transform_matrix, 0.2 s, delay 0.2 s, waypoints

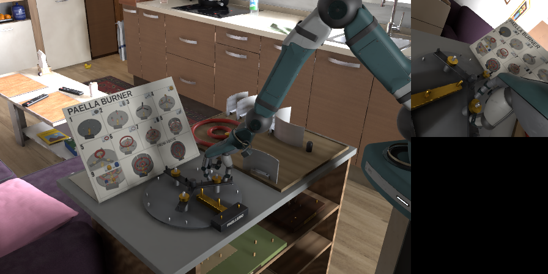R 495 -272 63, 0 0 -100, 83 -56 0, 19, tips 10 23 124, 22 70 125, 7 44 69. Base. Camera 778 742 751, -21 -86 -46, -97 23 1
matrix: 0.556 0.831 -0.001 0.495 0.831 -0.556 0.001 -0.272 0.000 -0.002 -1.000 0.063; gripper: 0.019; thumb: 0.010 0.023 0.124; index: 0.022 0.070 0.125; middle: 0.007 0.044 0.069
base: 0.000 0.000 0.000

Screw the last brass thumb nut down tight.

matrix: 0.557 0.830 -0.004 0.495 0.830 -0.557 -0.002 -0.273 -0.004 -0.002 -1.000 0.064; gripper: 0.000; thumb: 0.005 0.040 0.123; index: 0.027 0.052 0.123; middle: 0.007 0.044 0.068
